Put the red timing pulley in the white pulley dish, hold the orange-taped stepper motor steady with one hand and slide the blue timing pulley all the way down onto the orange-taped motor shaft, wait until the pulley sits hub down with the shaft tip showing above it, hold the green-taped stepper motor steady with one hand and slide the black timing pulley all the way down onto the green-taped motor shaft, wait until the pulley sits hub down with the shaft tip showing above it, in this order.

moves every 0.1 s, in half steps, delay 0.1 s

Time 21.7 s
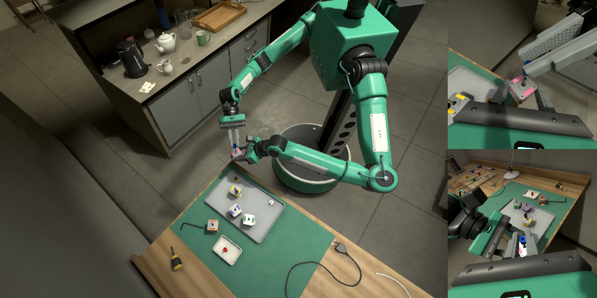C555 R491692387506556417400500493015e530680514 L491711390423557527533500594054e620690342

R498498515 L508496486500494500500e507550531
R491498534 L515496460500486500500e521516511
R485498552 L523496436500480500500e537498498
R483498563 L529496418500474500500e544494498
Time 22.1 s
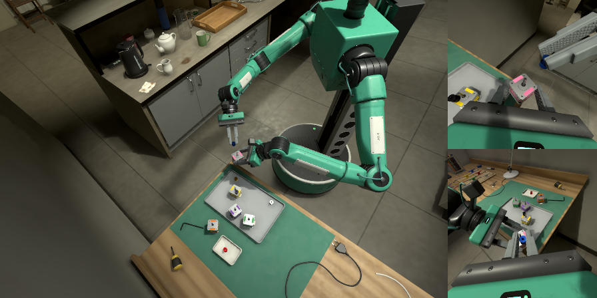C555 R490692390505556417400500493015e529681517 L493711385421557523528500596054e623701348

R483500560 L533496406500470500500
R484500553 L535496402500466500500
R489500542 L538498398498466501500
R493498530 L537498397498466501500
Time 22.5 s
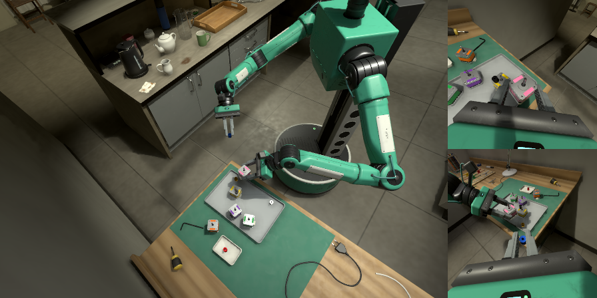C555 R486692404506556417400500493015e527685527 L500711363418558503504500600054e633700349

R497498518 L534498400500466500500
R500496507 L533502406500466500500
L526518429498476501500
L518540458498486501500
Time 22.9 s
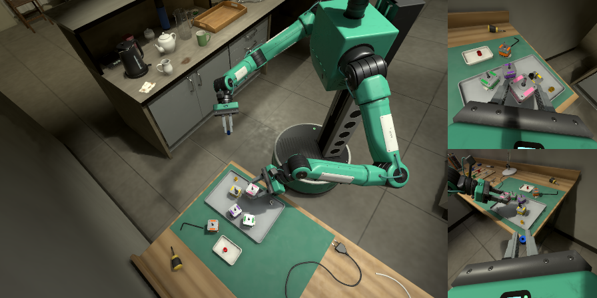C555 R485692406506556417400500493015e526685531 L507712341420557484480500598054e640703352

L510554482
L505558497500498500500
L502546503e502512511
L502532503
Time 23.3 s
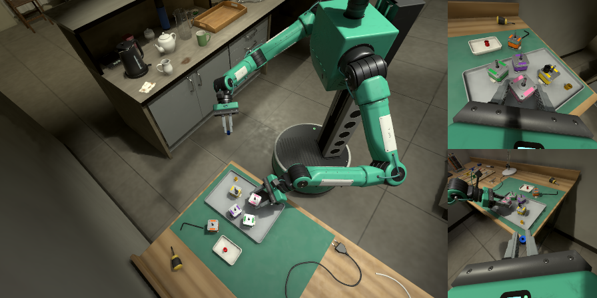C555 R485692406506556417400500493015e526685531 L508724337420557480476500597054e643708357

L502524503
L502520503
L502510503
L504510502
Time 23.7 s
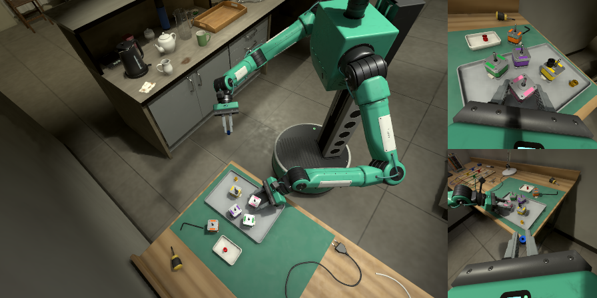C555 R485692407506556417400500493015e526685531 L508728337420556480476501597054e644710359

hold
hold
R503498501 L501498502500500500500
hold
hold
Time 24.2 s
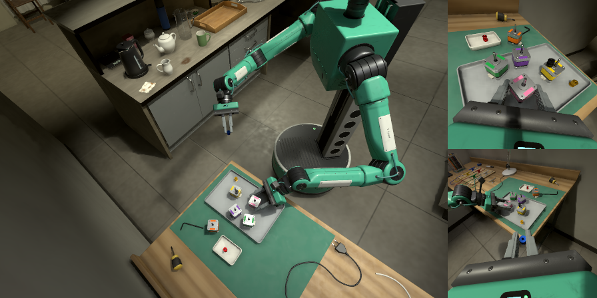C555 R485692407506556417400500493015e526685530 L508728337420556480476501597054e644710359

hold
hold
L502496503
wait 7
L501496502500500500514
hold
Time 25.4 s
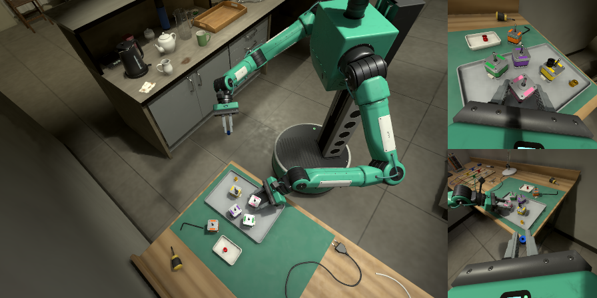C555 R485692406506556417400500493015e526685531 L508728337420556480476501597054e644711359

hold
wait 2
L503494501502500499500
L503484501
L503466501
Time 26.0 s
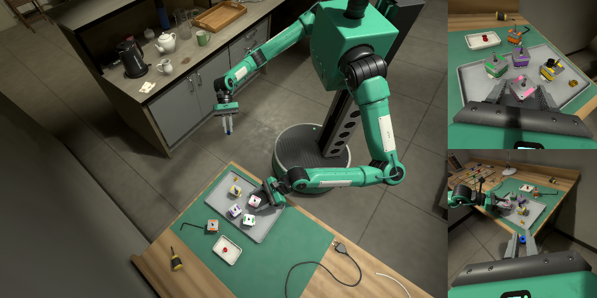C555 R485692406506556417400500493015e526685531 L508728337420557480476500597068e644710359

L501450502
L501444502
L496450500501498497503
L478472491502492496500
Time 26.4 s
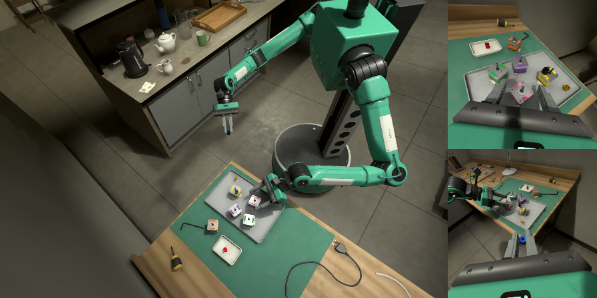C555 R485692406506556417400500493015e526685531 L508719337420557480476500597068e643707356

L458492479503486493500
L439500470505480490500
L426500464505474490506
L419500461507472489500
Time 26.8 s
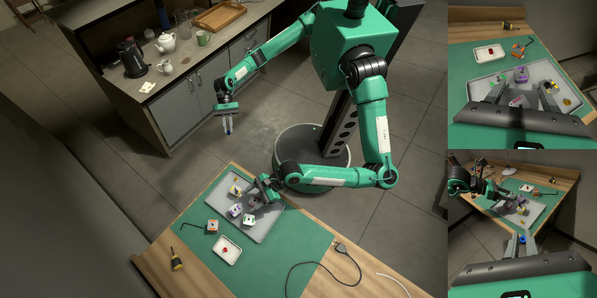C555 R485692406506556417400500493015e526685531 L499716333426562474467499594071e630706353

L418502460507472489503
L418502460506470487500
L421500465506472487503
L430498471505476490500e393468510
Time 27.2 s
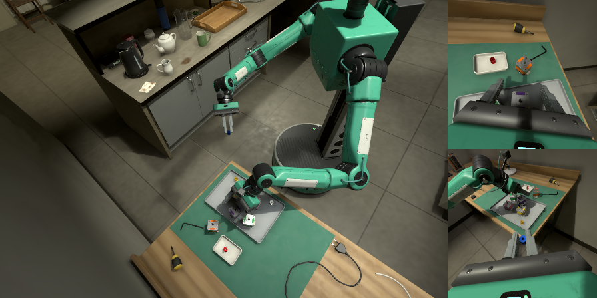C555 R485692406506556417400500493015e526685531 L481718323439570463447499584080e603705354

L443498477505480492500e418454497
L462496481501486494500e442456494
L476496489501492497500e462468496
L491496496502496499500e478484499
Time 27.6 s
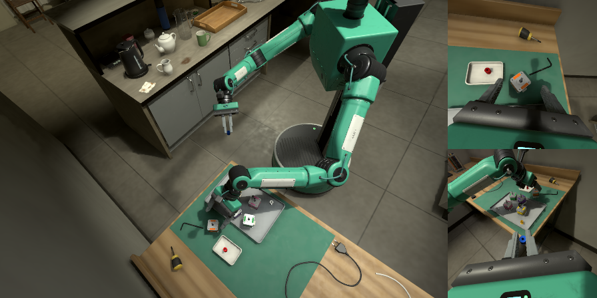C555 R485692406506556417400500493015e526685531 L468718317450575456434500575083e585697354

L498498501e489496502
hold
hold
hold
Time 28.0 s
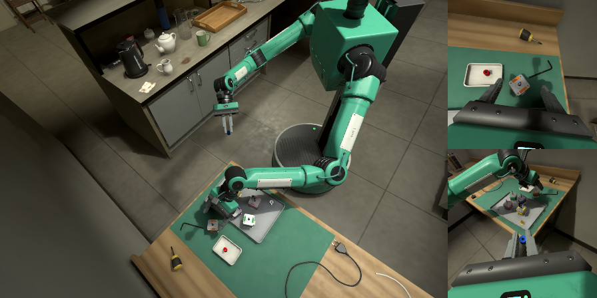C555 R485692406506556417400500493015e526685531 L466718316451576456433500574083e583695354

L496508493498500501488e494492499
L491522482497498502485e492486495
L491534482e491494501
L496540490498500501500e492508510
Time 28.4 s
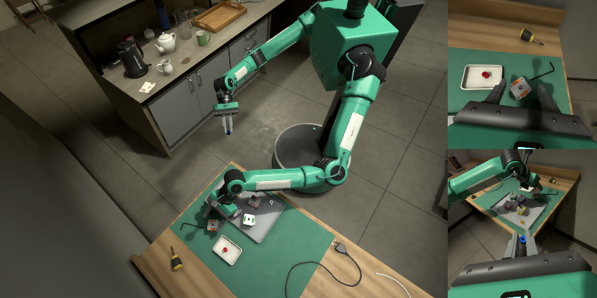C555 R485692406506556417400500493015e526685531 L465721314451575455433500574068e583693353

L501538497
L501530502
L502516503
hold
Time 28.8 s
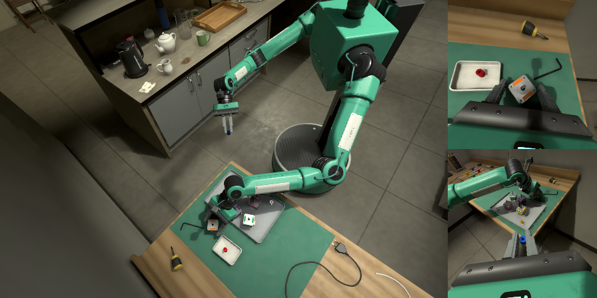C555 R485692406506556417400500493015e526685531 L464730312451574455433500574068e582695354

L503496501
L503496501500500500460
L501496502500500500460
L501496502500500500460
